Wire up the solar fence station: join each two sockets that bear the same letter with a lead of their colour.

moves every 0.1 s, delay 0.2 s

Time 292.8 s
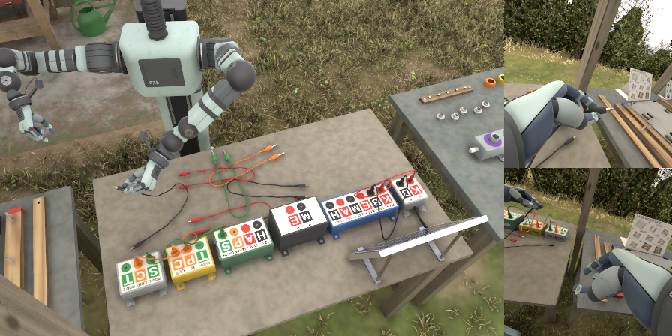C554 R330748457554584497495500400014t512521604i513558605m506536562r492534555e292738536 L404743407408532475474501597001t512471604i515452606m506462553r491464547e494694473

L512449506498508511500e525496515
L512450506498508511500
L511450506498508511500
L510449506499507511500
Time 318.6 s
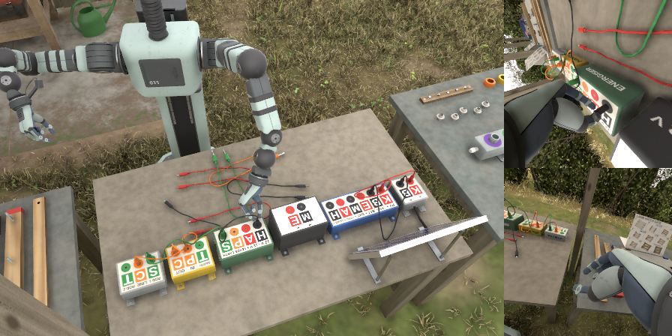C554 R330748457554584497495500400014t512521604i513558605m506536562r492534555e292738536 L501783400536570439593478530010t512477604i514445606m505463561r491466555e499690478

Lt500501501
Li499500500
hold
L500498501t500499500
L499492502498500500500
L497483504
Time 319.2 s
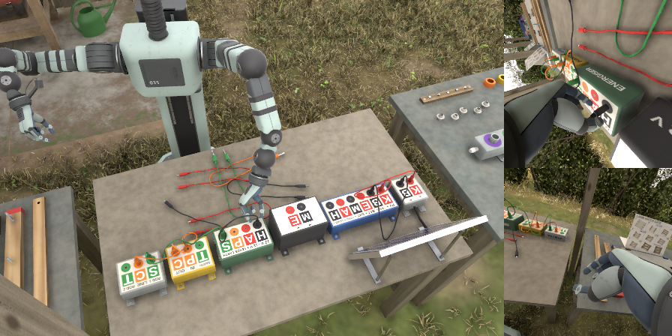C554 R330748457554584497495500400014t512521604i513558605m506536562r492534555e292738536 L501783400536571439593478530016t512481605i512441606m505463562r491466556e498690478

L489478509501498501500
L480478514505496502500
L474482515509495504500
L474486512513493507500
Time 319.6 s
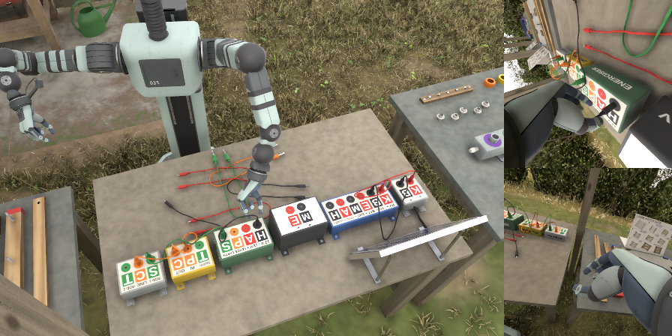C554 R330747457554584497495500400014t512521604i513558605m506536562r492534555e292738536 L498776403537571440593479532015t512480604i512441606m505463562r491466556e495682482

L475491510514492508500
L476493508514492508500
L475495508514492509500
L474496508514492509500
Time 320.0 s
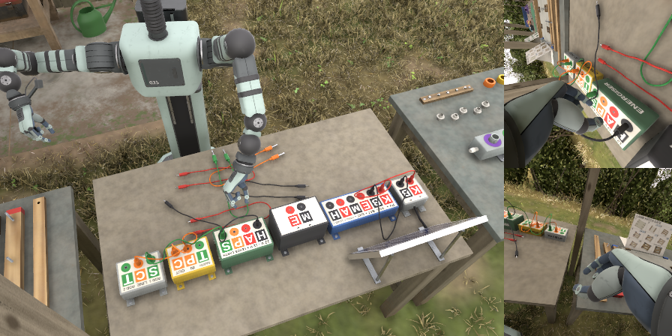C554 R330748457554584497495500400014t512521604i513558605m506536562r492534555e292738536 L486771408535584458591481538015t512480604i512441606m505463562r491466556e488676484

L473499508514492509500
L474501507513492509500
L474502507513492510500
L474503506513492510500
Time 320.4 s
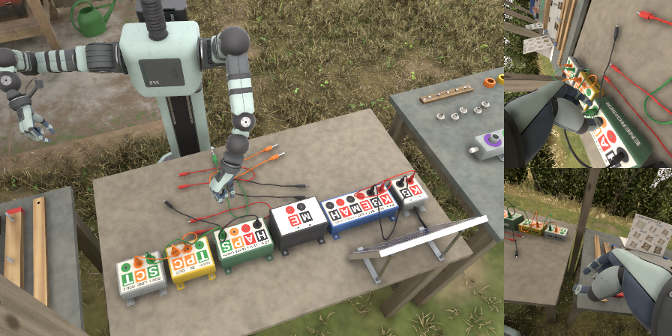C554 R330748457554584497495500400014t512521604i513558605m506536562r492534555e292738536 L474771412527594480588485545015t512480604i512441606m505463562r491466556e485676483

L475505506513493510500
L475506506512493511500
L475507505512493511500
L475508505512493512500
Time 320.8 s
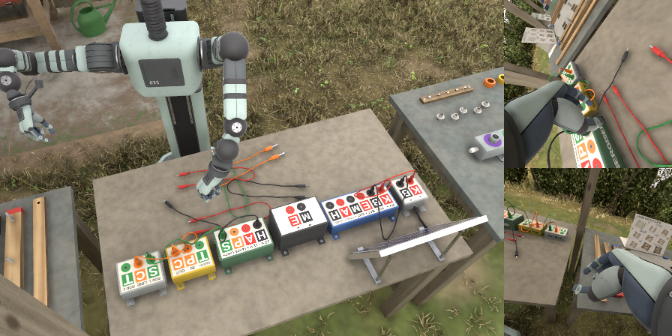C554 R330748457554584497495500400014t512521604i513558605m506536562r492534555e292738536 L462773415513599502584488552015t512480604i512441606m505463562r491466556e486680480

L475510505512493512500
L476511505512493512500
L477513505512493512500
L477514505511494512500
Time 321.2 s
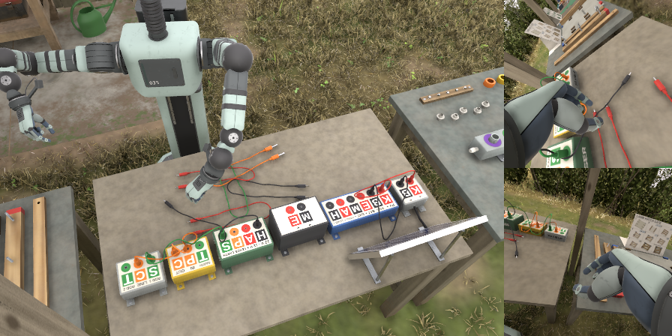C554 R330748457554584497495500400014t512521604i513558605m506536562r492534555e292738536 L450777417495598520580492559015t512480604i512441606m505463562r491466556e489688475

L478516505510494513500
L479517505511493513500
L480519505511493513500
L481521505510494513500
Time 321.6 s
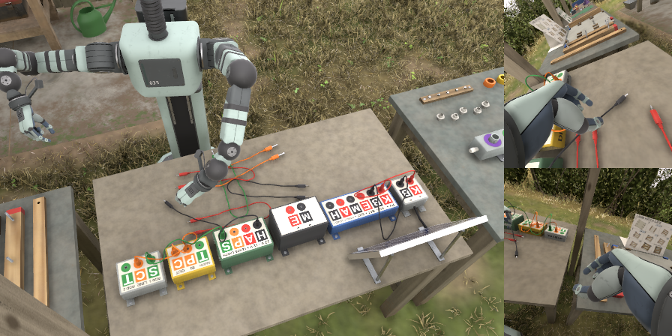C554 R330748457554584497495500400014t512521604i513558605m506536562r492534555e292738536 L440783419475590535575495566015t512480604i512441606m505463562r491466556e493700470

L484524505510494514500
L486525505510494514500
L489526505507496510500
L492525505503498505500
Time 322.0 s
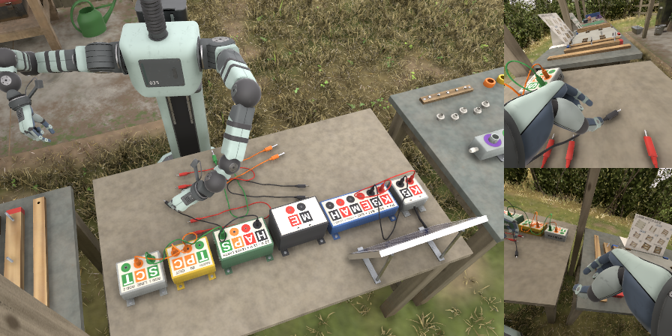C554 R330748457554584497495500400014t512521604i513558605m506536562r492534555e292738536 L431793421454576546569498572015t512480604i512441606m505463562r491466556e496717467

L495516504
L498506502
hold
hold
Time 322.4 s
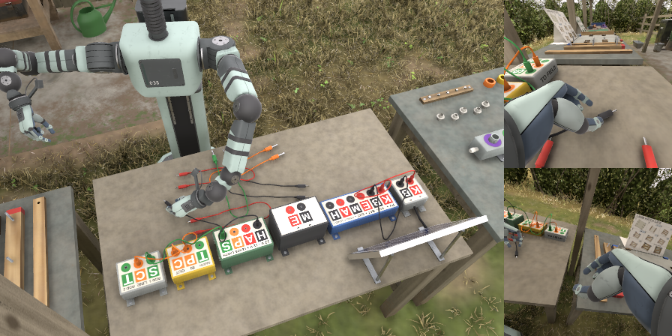C554 R330748457554584497495500400014t512521604i513558605m506536562r492534555e292738536 L427801423448571548568500574015t512480604i512441606m505463562r491466556e495724466

hold
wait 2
L502499501
hold
hold
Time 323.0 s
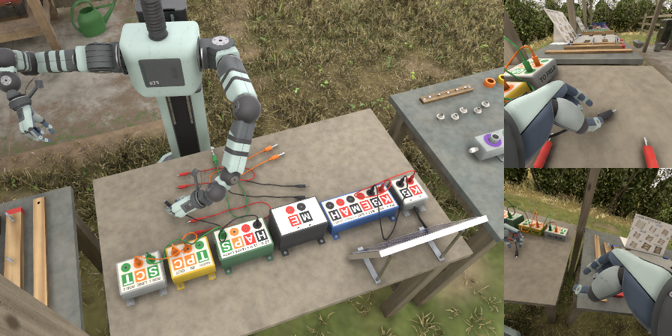C554 R330748457554584497495500400014t512521604i513558605m506536562r492534555e292738536 L427801423448571548568500574015t512480604i512441606m505463562r491466556e495724466

hold
L498504504500499501500t500501500i500498500
L495509507
L494510507500498500500
L495508506
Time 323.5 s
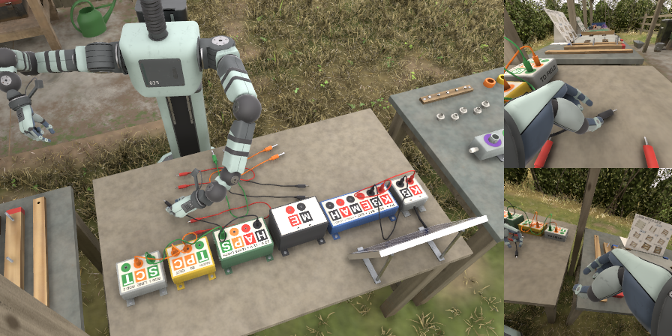C554 R330748457554584497495500400014t512521604i513558605m506536562r492534555e292738536 L427802423447570547567500574016t512481604i512440606m505463562r491466556e495726466

L497508505
L498508504500499500500
L499507503
L499506503
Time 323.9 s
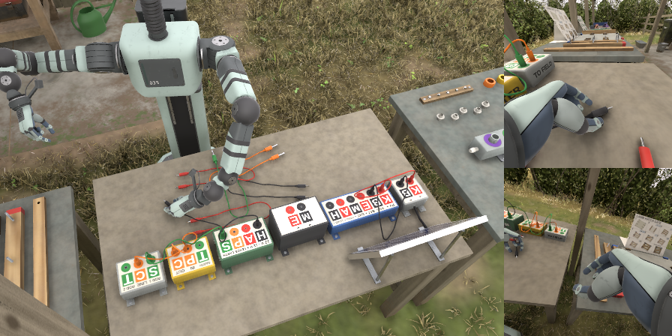C554 R330748457554584497495500400014t512521604i513558605m506536562r492534555e292738536 L425806425447571547566500575017t512481604i512439606m505463562r491466556e494727466

L500503502
hold
Li500501499
hold
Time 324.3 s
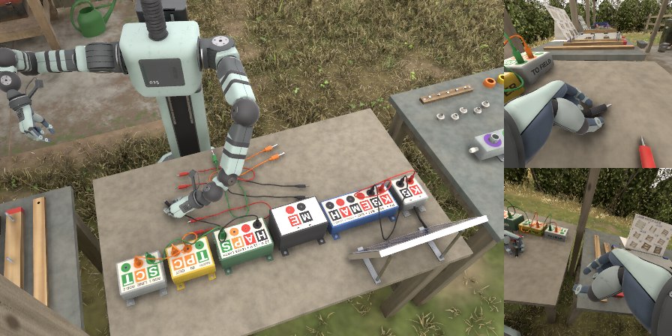C554 R330747457554584497495500400014t512521604i513558605m506536562r492534555e292738536 L424808426446571546565501576017t513481604i513439606m505463562r491466556e493728466

Lt499499500i500503500
L500502503500501500500t499496500i500504500
L499502504
L499502504500501500500t499495500i500505500
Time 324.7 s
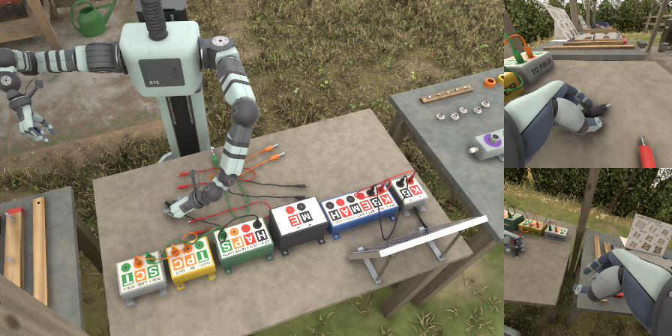C554 R330748457554584497495500400014t512521604i513558605m506536562r492534555e292738536 L424808426446571546565500576016t514481604i513440605m505463562r491466556e493728466

Lt499496500
L500502503t499496500i500505500
Lt499496500i500505500
Lt499495500i500506500
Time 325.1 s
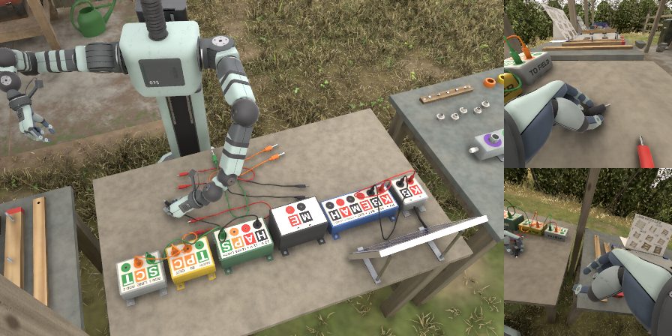C554 R330748457554584497495500400014t512521604i513558605m506536562r492534555e292738536 L424808426446571546566501575010t514477605i513444606m505463562r491466556e493728466

Lt498495500i500506500
Lt498495500i500507500
Lt498495499i500508499
Lt499497499i501506498
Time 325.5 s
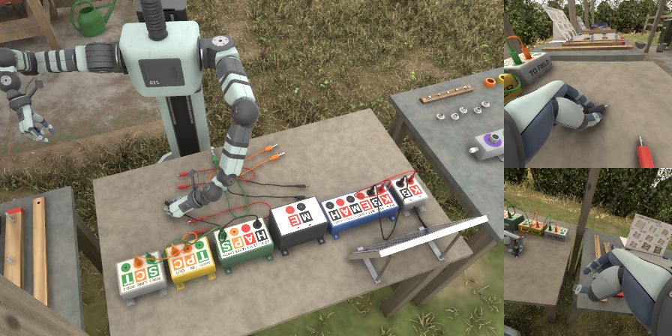C554 R330748457554584497495500400014t512521604i513558605m506536562r492534555e292738536 L423808426446571546566501575004t514472605i513448606m505463562r491466556e493728466

Lt500490497i502512496m500500499r500500498
L502500502t501484494i503517493m500500497
L501497502t500482493i503519492r500500497
L501494502t500482493m500500497
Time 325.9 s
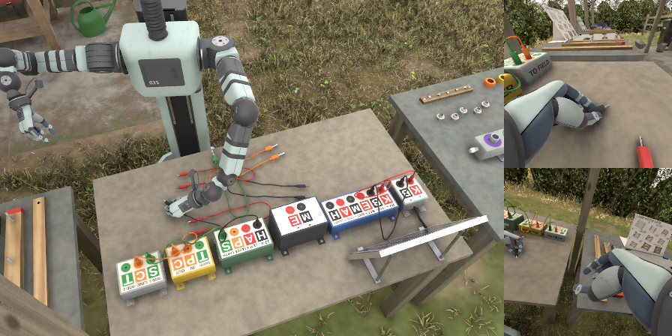C554 R330748457554584497495500400014t512521604i513558605m506536562r492534555e292738536 L423808426446571546566501575001t514471605i514450606m505463562r491466555e493728466

L501493501t501487496i502514495m500500497r500500498
L501495501t501492498i502510497r500500498
Lm500500497r500500498
Lt501491497r500500498
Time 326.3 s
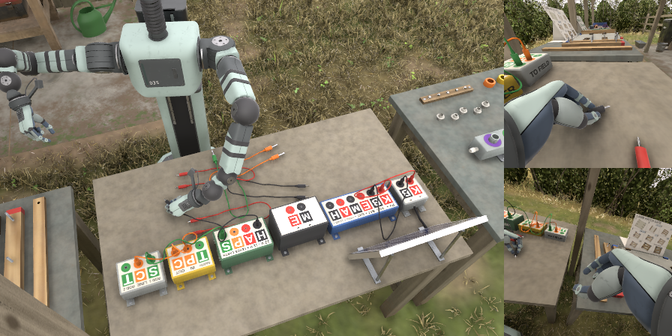C554 R330748457554584497495500400014t512521604i513558605m506536562r492534555e292738536 L424806426447571547566500575001t513471605i514451606m505463558r491466552e494726466

Li501509497m500500498r500500498
L501498501t502488496i501511496m500500498r500499498
L501492501t502487496i502513496m500500498r500499498
L501484501i502513495m500499498
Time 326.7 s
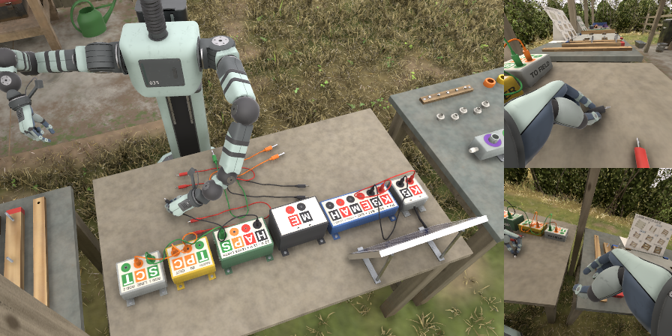C554 R330748457554584497495500400014t512521604i513558605m506536562r492534555e292738536 L424806426447571547566500575001t513471605i514451606m505463555r491466550e494726466

L502478501498500499500r500499499
L504475502497500498500r500499499
L506469502496501496500
L509464502495501494500
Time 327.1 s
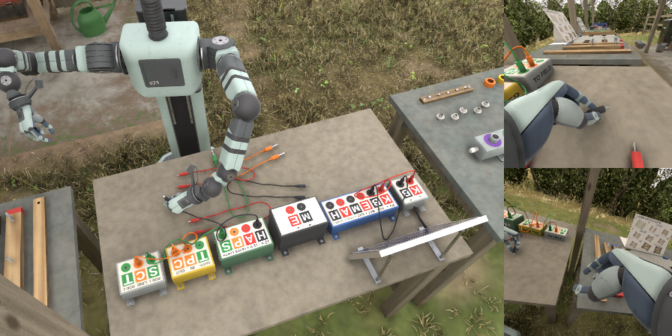C554 R330748457554584497495500400014t512521604i513558605m506536562r492534555e292738536 L424799426448572545566501575002t513471605i514451606m505462553r491465548e495718467

L515459502493501492500e507456514
L521455502491502492500t503485495i502514495r500499499
L529455502491502491500t503482494i502516494
L534457502491502490500t503480492i503518492
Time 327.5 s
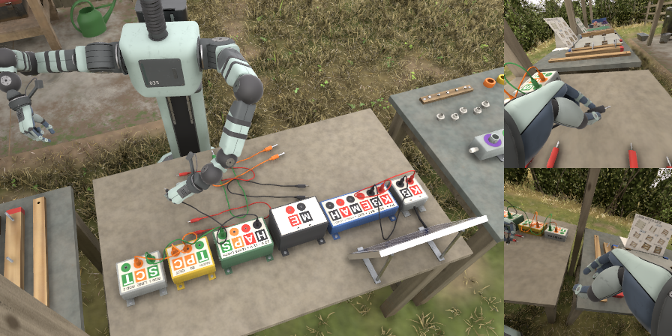C554 R329748457554584498495500400014t512521604i513558605m506536562r492534555e292738536 L429784427455581539567501574002t513471605i514451606m505462553r491464547e498699473

L538461502490502490500t503478491i504521491
L542465502490502490500t503476490i505524489
L545470502491501491500t502478491i504521490
L547474502491501491500t502486495i503514495m500500499
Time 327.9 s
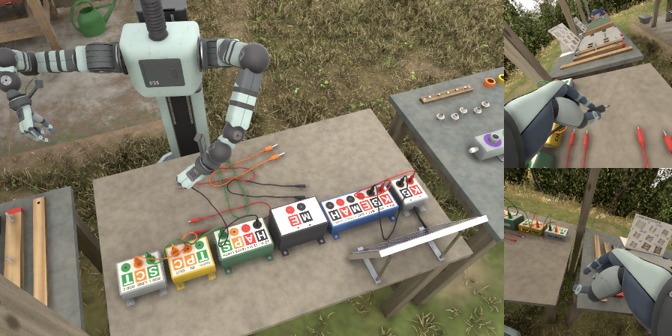C554 R330748457554584497495500400014t512521604i513558605m506536562r492534555e292738536 L445766427469591527569502572001t514470605i513451606m505462553r491464546e502682485

L549477503490502490500t501488496i502513496
L550480502490502490500
L551484502490502491500i501514495
L552487502490501491500
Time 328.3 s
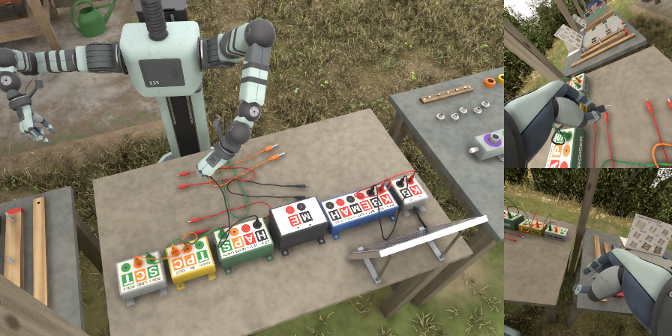C554 R330748457554584497495500400014t512521604i513558605m506536562r492534555e292738536 L466755427483598514571503571001t514470605i514451606m505462552r491464546e506673498

L553490502490501490500
L553493501490501490500
L553496501490501491500
L554498501490501491500
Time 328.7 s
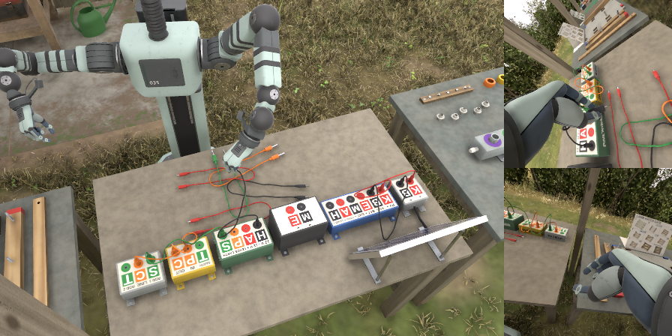C554 R330748457554584497495500400014t512521604i513558605m506536562r492534555e292738536 L489750427497600499572503569001t514471605i513451606m505462552r491464546e509670506

L554501501490501491500
L554504500490501491500
L553507500489501491500
L553510500489501490500
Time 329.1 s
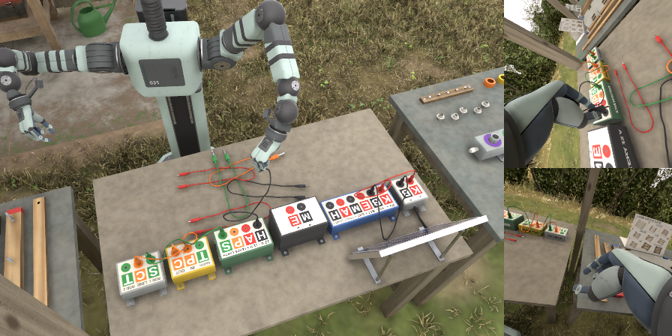C554 R330748457554584497495500400014t512521604i513558605m506536562r492534555e292738536 L512750427510598484574504567001t514471605i513451606m505462552r491464546e514672510

L551513499490501491500
L551516499490501491500
L550521499489501491500e524526501
L548525498489501491500
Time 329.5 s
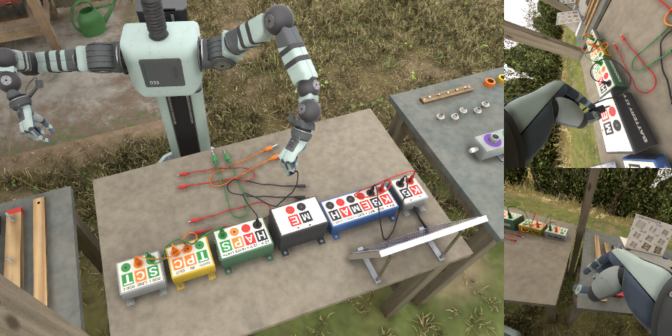C554 R330747457554584497495500400014t512521604i513558605m506536562r492534555e292738536 L535755425522592469576504565001t514471605i513451606m505462552r491464546e522679510

L545530497489501491500
L540534496489501491500
L533538495489500492500t502486495
L527540495490500493500t502487495i502513495
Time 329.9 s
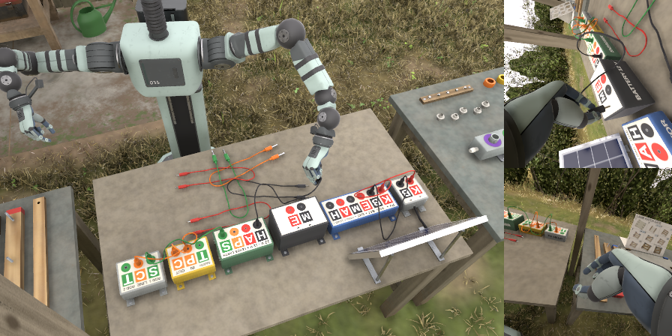C554 R330747457554584497495500400014t512521604i513558605m506536562r492534555e292738536 L556766423533583454577504563001t514471605i513451606m505462552r491464546e532693509

L518536496493500495500t502484494i503515494
L511528497496500497500t501487495i502513495
L504514499
L500504500
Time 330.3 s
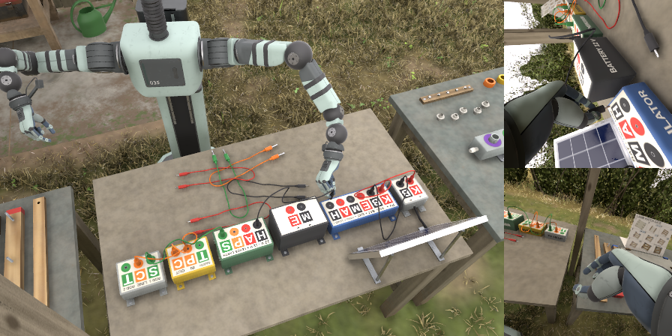C554 R330747457554584497495500400014t512521604i513558605m506536562r492534555e292738536 L566782420540573445578505562001t514471605i514451606m505462552r491464546e537710506

Lt502487496
hold
hold
hold
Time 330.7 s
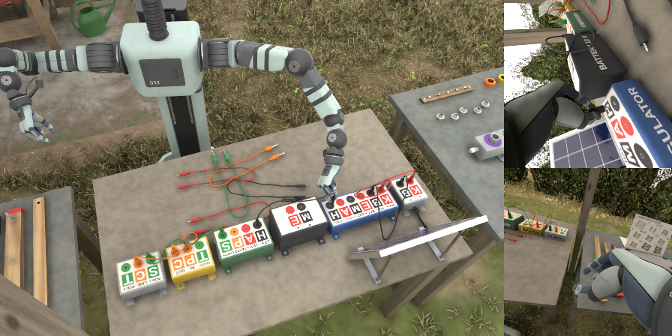C554 R330747457554584497495500400014t512521604i513558605m506536562r492534555e292738536 L567785420540573444578505562001t514471605i513451606m505462552r491464546e537711506

L499499501
L498499501
hold
L499499501
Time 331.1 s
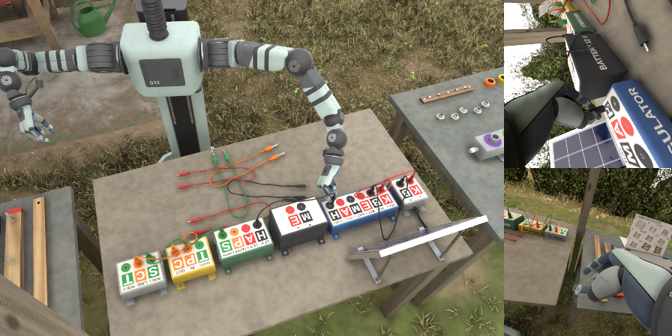C554 R330747457554584497495500400014t512521604i513558605m506536562r492534555e292738536 L566785420540573444578505562001t514471605i513451606m505462552r491464546e537711506

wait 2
L498502502501500498500
L498504503502500497500
L498503503502500497500
hold
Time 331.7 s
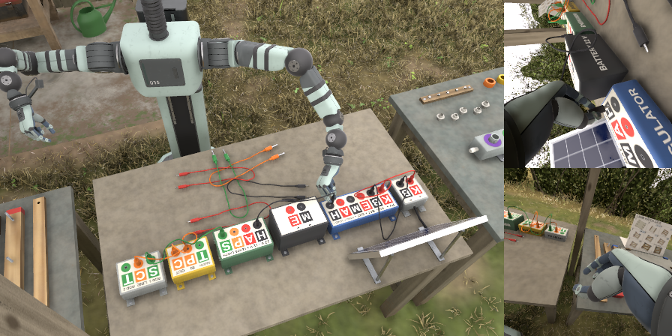C554 R330747457554584497495500400014t512521604i513558605m506536562r492534555e292738536 L566786420541573445578503562001t514471605i513451606m505462552r491464546e536710505

hold
hold
hold
hold
L500500501t501487496i502512496
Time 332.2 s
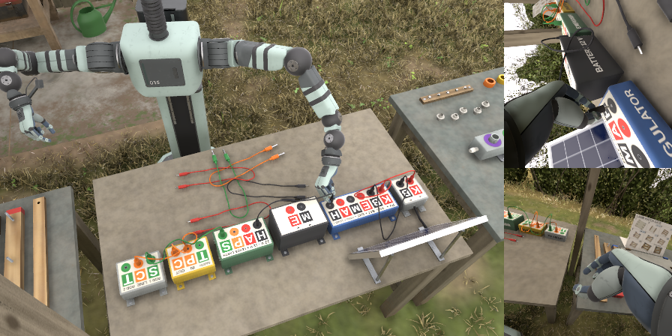C554 R330747457554584497495500400014t512521604i513558605m506536562r492534555e292738536 L566786420543572446578500562001t514471605i513451606m505462552r491464546e536709505

L500502501
L500504501
L500504501
L500502501
Lt501488496
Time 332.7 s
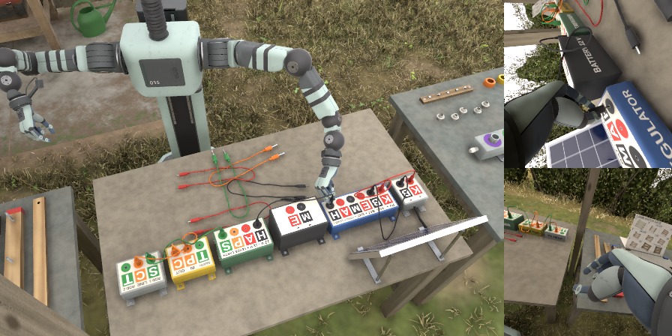C554 R330747457554584497495500400014t512521604i513558605m506536562r492534555e292738536 L566788420543573446578500562001t514470605i513451606m505462552r491464546e536710504

Li502512496
hold
L500500501500500501500
L500501501499500501500
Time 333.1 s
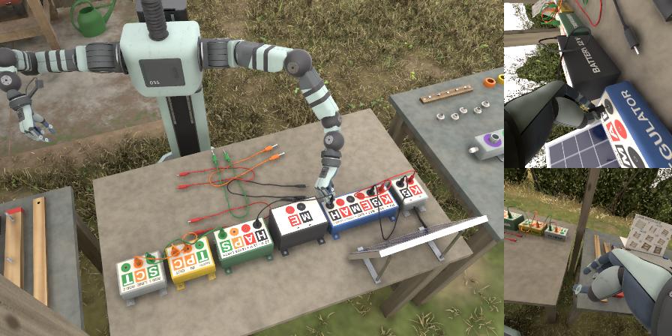C554 R330747457554584497495500400014t512521604i513558605m506536562r492534555e292738536 L566788420543572446578500562001t514470605i513451606m505462552r491464546e536711504

L500502502498500502500
L501502502498500502500
L501502502498500502500t502486495i502514495
L501503502498500502500t503484494i503517494
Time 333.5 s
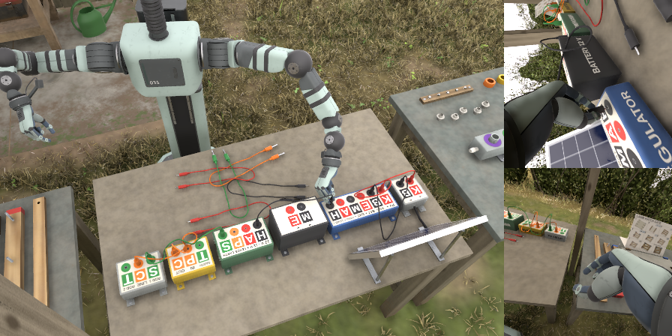C554 R330747457554584497495500400014t512521604i513558605m506536562r492534555e292738536 L566788420541572444578504562001t513470605i513451606m505462552r491464546e537712505

L501503502499500502500t503482493i503519492
L501503501499500502500t502480492i504522490
L501504502499500502500t502478491i501524488
L501502503t503478490i497522489
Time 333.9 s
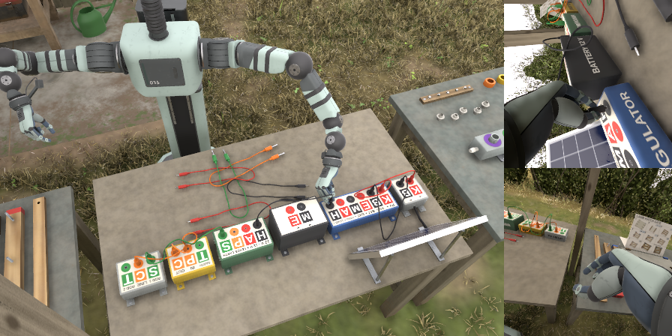C554 R330748457554584497495500400014t512521604i513558605m506536562r492534555e292738536 L566789420538572442578508562000t512469604i521453606m505462552r491464546e538715506

L501499501i501523489
L501498500
hold
hold
